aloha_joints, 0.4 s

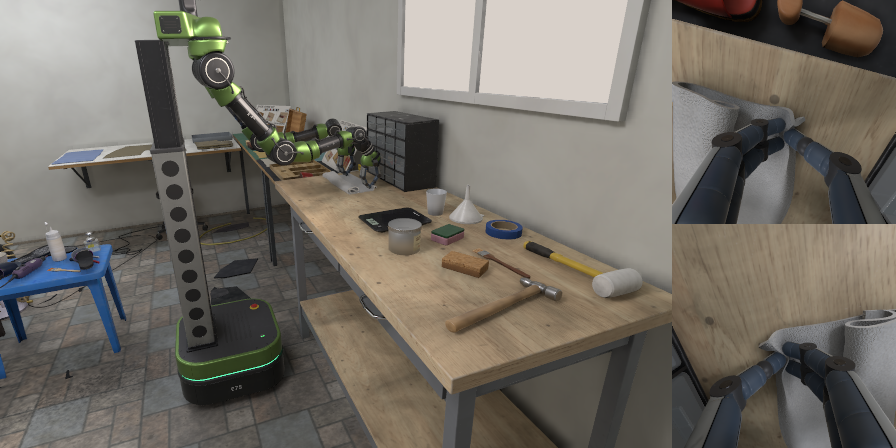R joints -10 30 71 -8 -63 -167, 704 -129 24, -2 0 -100, -100 3 2, 0, tips 0 -7 145, 12 7 146, -12 7 148. L joints -11 27 76 -14 -66 -158, 683 130 23, -3 0 -100, 99 17 -3, 0, tips 0 8 145, 12 -7 146, -12 -6 147. Torso joints 688. Base. Camera -2 -1805 547, 28 89 -36, 95 -32 -3
[-0.188, 0.469, 1.321, -0.241, -1.159, -2.760, 0.00, 0.000, 0.008, 0.145, 0.012, -0.007, 0.146, -0.012, -0.006, 0.147, -0.170, 0.523, 1.235, -0.147, -1.095, -2.917, 0.00, 0.000, -0.007, 0.145, 0.012, 0.007, 0.146, -0.012, 0.007, 0.148, 0.688, 0.000, 0.000, 0.000]

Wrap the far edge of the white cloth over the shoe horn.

[-0.187, 0.473, 1.362, -0.238, -1.202, -2.771, 0.00, 0.000, -0.016, 0.130, 0.012, 0.012, 0.136, -0.012, 0.014, 0.135, -0.170, 0.526, 1.275, -0.145, -1.137, -2.923, 0.00, 0.000, 0.019, 0.129, 0.012, -0.014, 0.135, -0.012, -0.016, 0.135, 0.688, 0.000, 0.000, 0.000]
